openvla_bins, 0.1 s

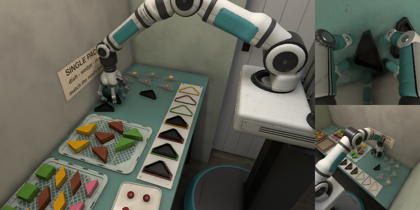R -217 -45 1072, 0 78 62, -99 -7 9, 76, tips 0 -46 146, 43 -14 146, 27 37 147, -27 37 147, -43 -14 147. Base. Camera 662, 0 -78 -62

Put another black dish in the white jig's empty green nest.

128 130 129 128 128 128 123 128 128 128 128 128 128 128 128 128 128 128 128 129 128 128 128 128 128
